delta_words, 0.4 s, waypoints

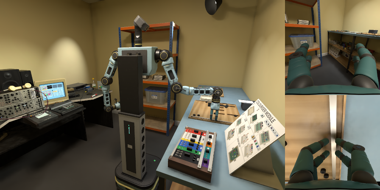R 570 521 1075, 0 100 0, -46 0 -89, 14, tips 19 -16 131, 19 14 131, -19 14 131, -19 -16 131. L -198 554 1559, 85 -10 51, 51 -4 -86, 112, tips 19 66 131, 19 -66 131, -19 -66 131, -19 66 131. Base. Camera 1401, -1 28 96, 100 2 0

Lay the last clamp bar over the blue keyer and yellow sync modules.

R right 1 down 3 away 1 tipaway 0 open 2t500500500i500501500m500501500r500500500 L right 0 B500500500
